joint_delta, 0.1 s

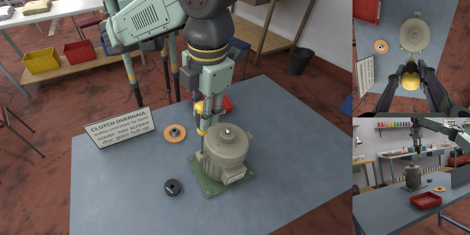R joints 30 113 -76 54 -78 114 -72, 827 1 331, 0 0 -100, 98 21 0, 31. Torso joints 617. Base. Camera 1074 -124 628, -66 16 -74, 32 95 -8

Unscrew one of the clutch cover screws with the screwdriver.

R509508488512518487798491
